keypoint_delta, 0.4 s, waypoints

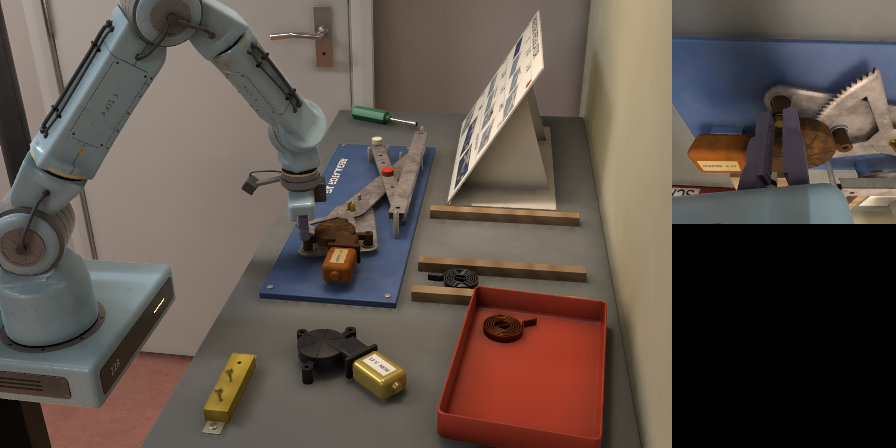R -84 674 1302, 1 100 0, -4 0 100, 9. Base. Camera 727, -2 46 89, 100 4 0

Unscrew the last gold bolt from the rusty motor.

R499500494515500518485500482 B500500500
